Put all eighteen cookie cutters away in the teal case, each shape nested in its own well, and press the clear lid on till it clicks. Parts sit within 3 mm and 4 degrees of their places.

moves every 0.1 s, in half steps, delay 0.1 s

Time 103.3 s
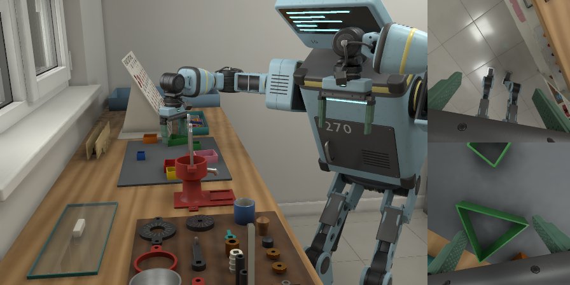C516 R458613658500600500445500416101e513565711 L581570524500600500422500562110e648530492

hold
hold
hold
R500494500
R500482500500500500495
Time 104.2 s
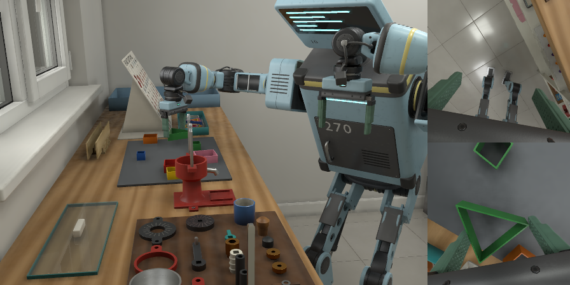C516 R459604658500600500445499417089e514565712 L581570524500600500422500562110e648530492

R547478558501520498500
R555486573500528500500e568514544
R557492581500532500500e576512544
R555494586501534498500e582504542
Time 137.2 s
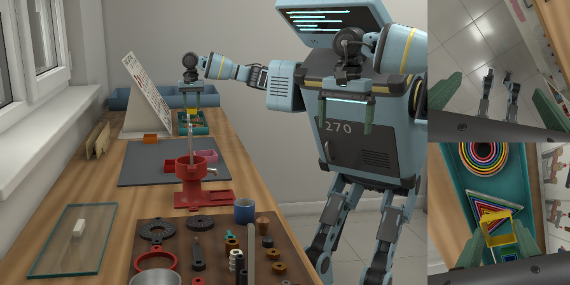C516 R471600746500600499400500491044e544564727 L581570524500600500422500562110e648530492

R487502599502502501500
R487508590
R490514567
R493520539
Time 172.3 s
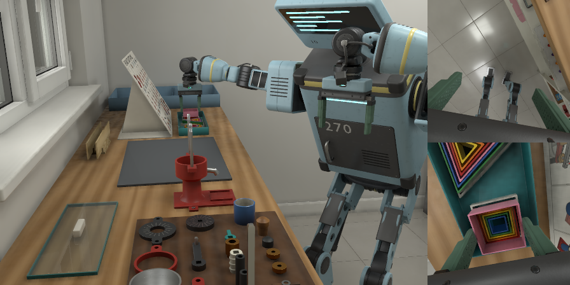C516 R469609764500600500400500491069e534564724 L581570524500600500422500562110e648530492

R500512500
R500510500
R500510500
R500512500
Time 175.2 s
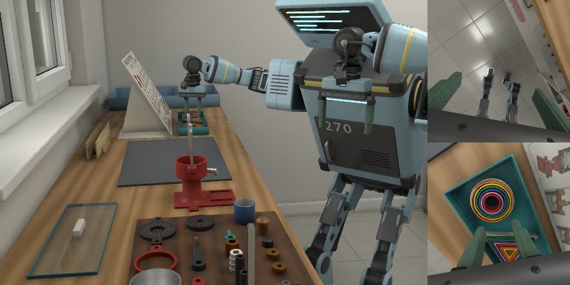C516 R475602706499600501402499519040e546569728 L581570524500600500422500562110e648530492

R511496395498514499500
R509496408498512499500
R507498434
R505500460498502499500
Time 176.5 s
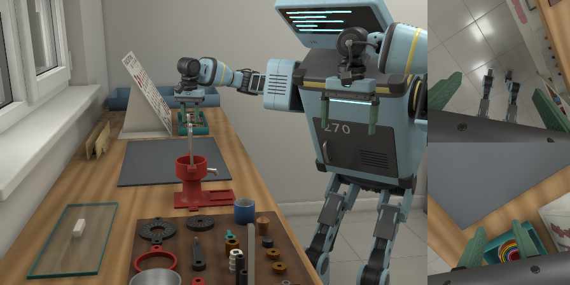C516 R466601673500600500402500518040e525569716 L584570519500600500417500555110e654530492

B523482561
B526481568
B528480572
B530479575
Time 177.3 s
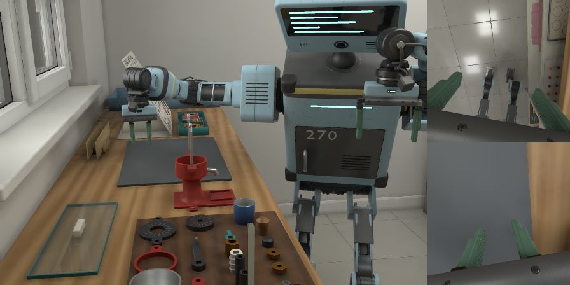C516 R433601595500600500403500478040e468569653 L602570499500600500402500518110e679530504

B523483559
B519486551
B515489541
B511492529
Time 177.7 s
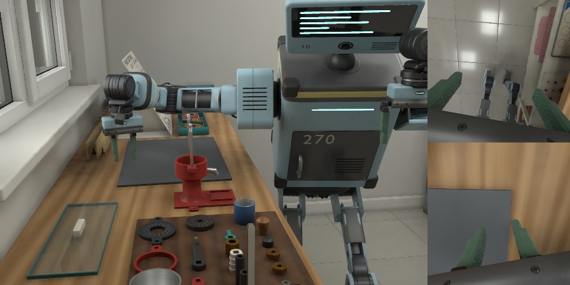C516 R430602558500600500408500461040e455569625 L612570493500600500400500501110e687530511

B506495516
hold
hold
hold
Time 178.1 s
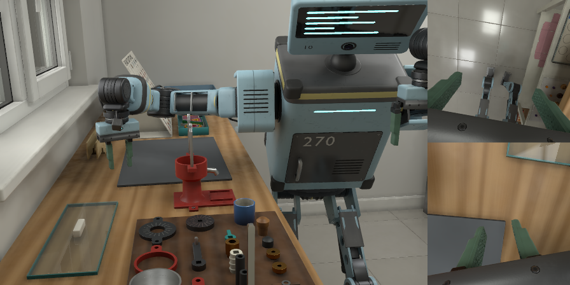C516 R430601550500600500410500457040e453569620 L615570492500600500400500497110e688530512

hold
hold
hold
hold
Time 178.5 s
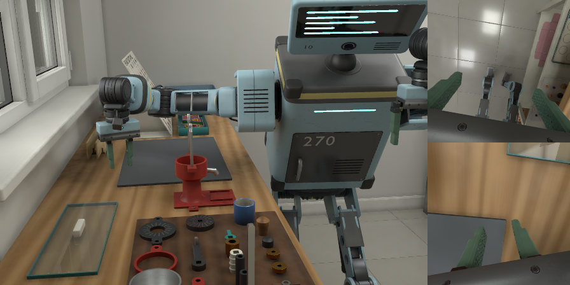C516 R430601550500600500409500457040e453569620 L615570492500600500400500497110e688530512

R499500488
R495500470500502500500
R490500445500508500500
R487498424500512500500
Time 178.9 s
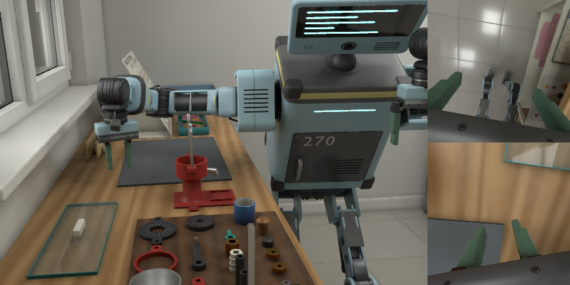C516 R429601544500600500408500460040e450568614 L615570492500600500400500497110e688530512

R485498407500516500500
R483500397500518500500
R484500395500516500500
R484498395499516502500
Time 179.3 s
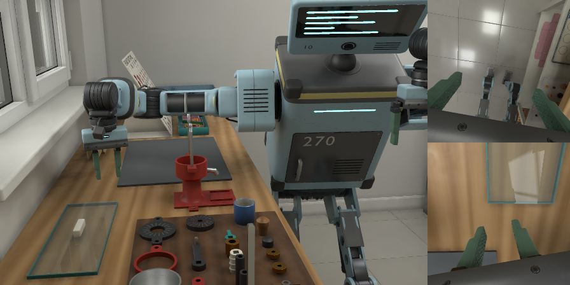C516 R425601522501600501404501471040e443565594 L615570492500600500400500497110e688530512

R482498394497518501500
R483498392498518499500
R483498392500518500500
R484498395499518502500
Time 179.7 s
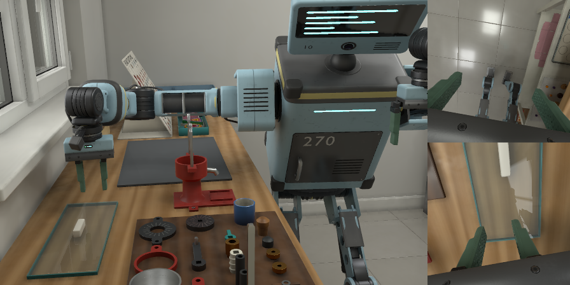C516 R421601496501600501401501486040e441560571 L615570492500600500400500497110e688530512

R484498404499516502500
R486500414499512502500
R490508441
R494514468497502501500
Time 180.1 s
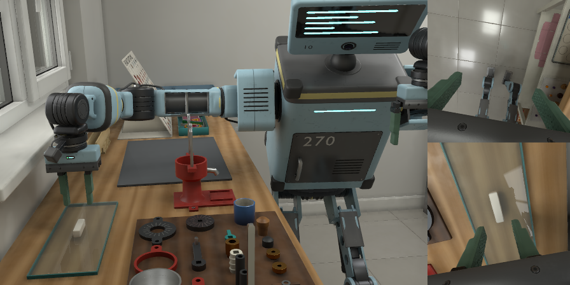C516 R419602480500600501400500494040e445556552 L615570492500600500400500497110e688530512

R497510489
hold
hold
hold
R500510500
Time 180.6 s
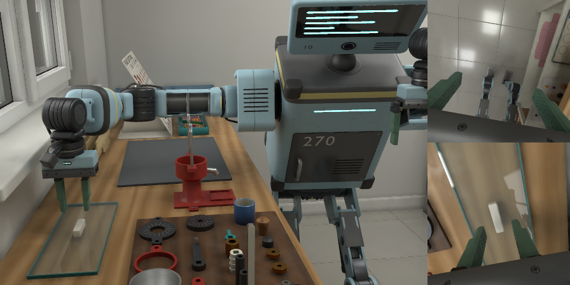C516 R418603480500600500400500494040e445556551 L615570492500600500400500497110e688530512

R502520501500498500500
R504532500
R504538500500498500500
R502536501
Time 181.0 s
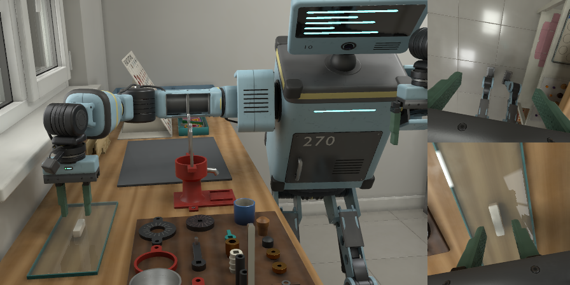C516 R419609480500600500400500493040e445558552 L615570492500600500400500497110e688530512

R502530501
R500524500500498500500
R500518500
R500510500
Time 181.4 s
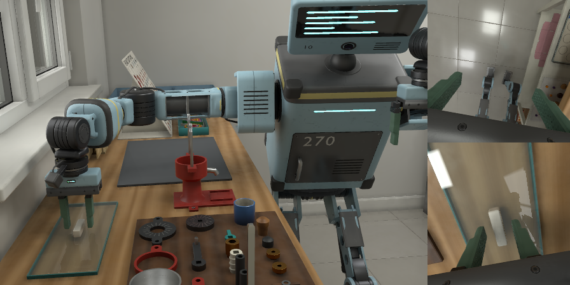C516 R419614480500600500400500492040e445559552 L615570492500600500400500497110e688530512

hold
hold
R500500500500500500469
hold
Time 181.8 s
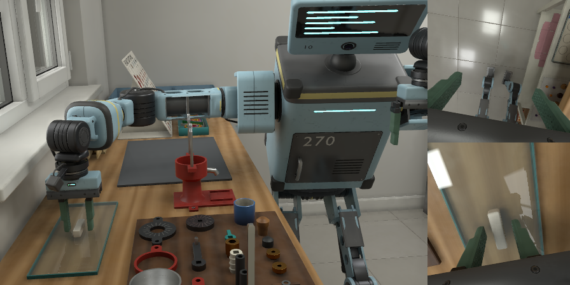C516 R419615480500600500400500492034e445559552 L615570492500600500400500497110e688530512

hold
hold
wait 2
R500498500
R500488500
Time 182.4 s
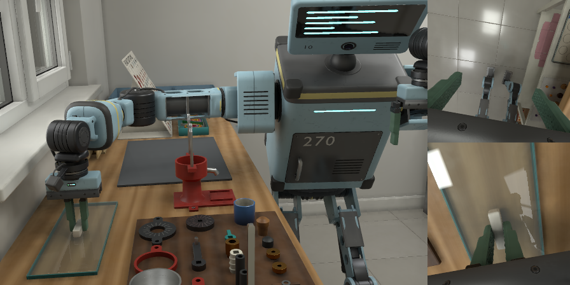C516 R419615480500600500400500492016e445559552 L615570492500600500400500497110e688530512

R500470500
R502442501
R505420503
R515408514
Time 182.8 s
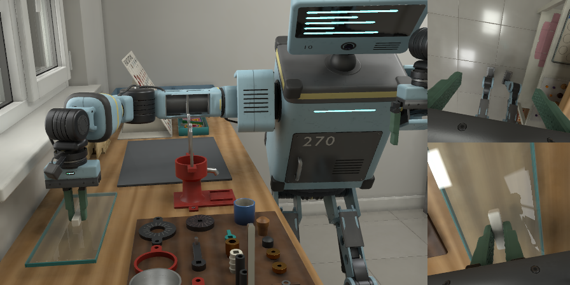C516 R419603480500600500400500492016e445556552 L615570492500600500400500497110e688530512

R527404525
R533404533
R536410534
R527436527
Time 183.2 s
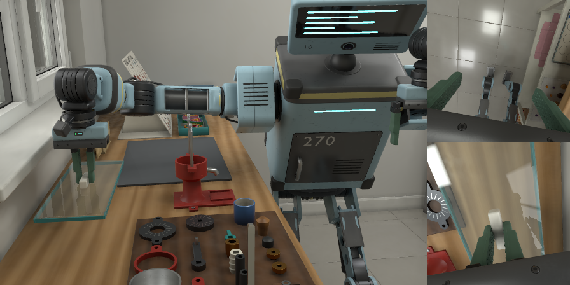C516 R427581487500600499400500492016e444553557 L615570492500600500400500497110e688530512

R517462515
R512472511
R512472511
R512472511
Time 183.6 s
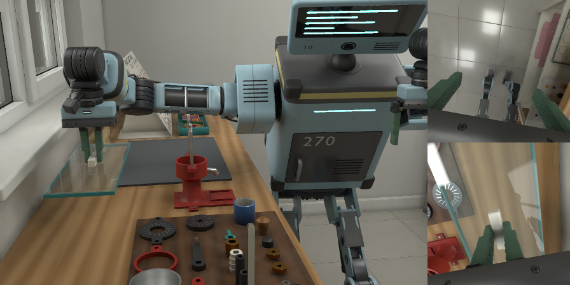C516 R429576489500600500400500492016e444552558 L615570492500600500400500497110e688530512

R511472510e502482505
R511474510e502472510
R509476509e502476510
R506486505e501488503
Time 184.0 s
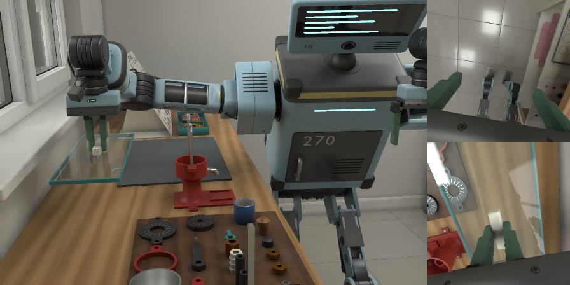C516 R432571491500600500400500491016e444548560 L615571492500600500400500497110e688530512

Re501492503
hold
hold
hold
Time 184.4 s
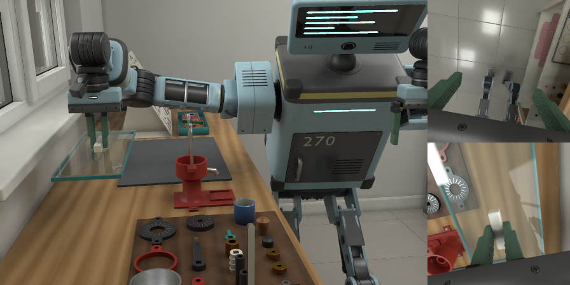C516 R432570491501600500400501491016e444547560 L615570492500600500400500497110e688530512

B500501499
B499502494
B497505485
B496509475
B495512466
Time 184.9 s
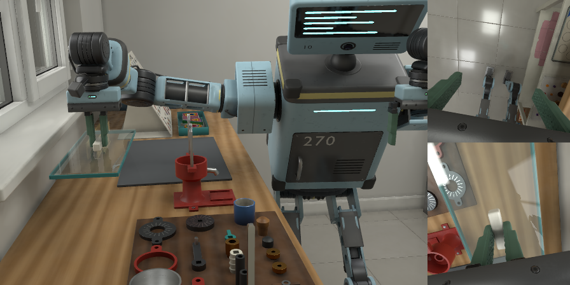C516 R430570499501600500400501496016e444547568 L613570492500600500400500501110e686530509

B493515458
B492518450
B491520443
B491522437
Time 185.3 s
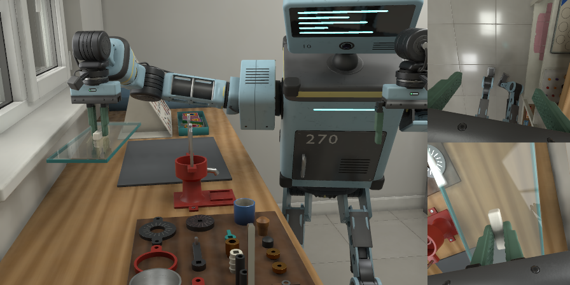C516 R425570527501600500401501510016e449547592 L605570493500600500401500516110e679530498

R500498500502502501500 B490525432
B489527427
B489528423
B489528421
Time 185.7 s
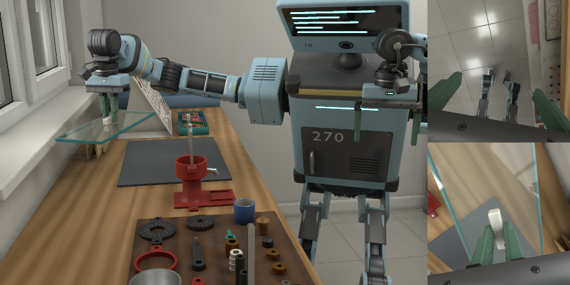C516 R425570574500600500407500536016e463547626 L592570497500600500408500540110e667530485

B489529419
B488529419
B488528420
B489528422
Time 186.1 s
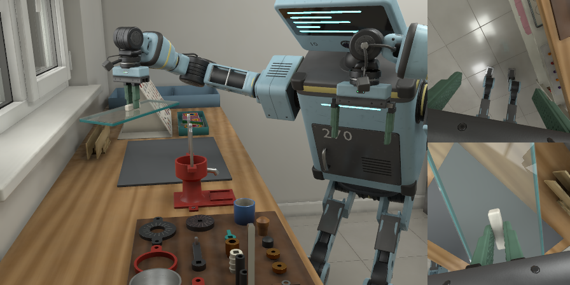C516 R437570619500600500418500557016e487547661 L580570504500600500421500561110e650530474

B490527426
B490525430
B490523435
B491521441
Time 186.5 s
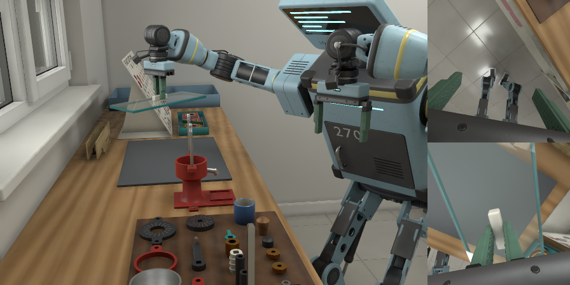C516 R456570654500600500432500573016e514547685 L571570511500600500435500576110e633530467

B492519448
B493516456
B494513464
R500500500 B496509472
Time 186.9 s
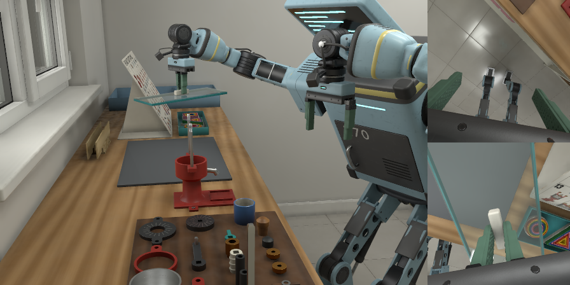C516 R470570671500600500441500581016e534547697 L567570516500600500444500583110e622530465

B497506482
B499503492
hold
hold
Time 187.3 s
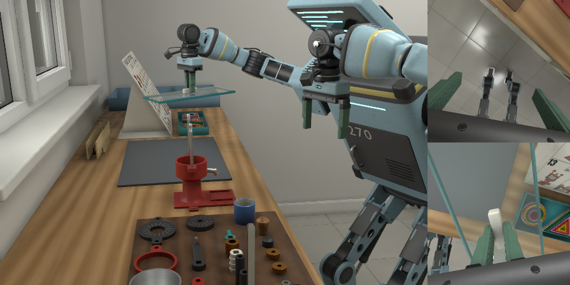C516 R474570676500600500443500582016e539547700 L566570518500600500447500585110e619530465

hold
hold
hold
hold
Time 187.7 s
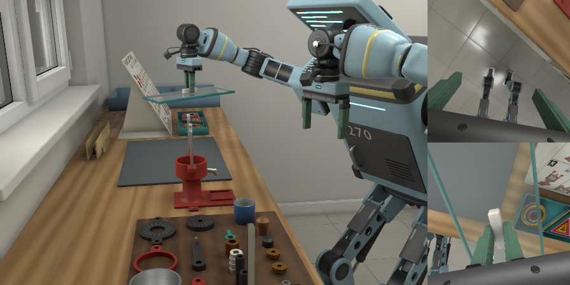C516 R474570676500600500443500582016e539547700 L566570518500600500447500585110e619530465

R500500513500496500500
R500502527500490500500
R499504542500482500500
R498506553500474500500e511502510
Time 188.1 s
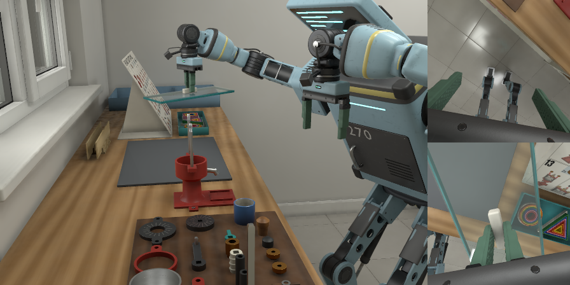C516 R473571681500600500437500578016e540548701 L566570518500600500447500585110e619530465

R498506560500468500500e514500512
R498506564502466501500e511504510
R499508567502464501500e509508509
R497510566500464500500e508508506
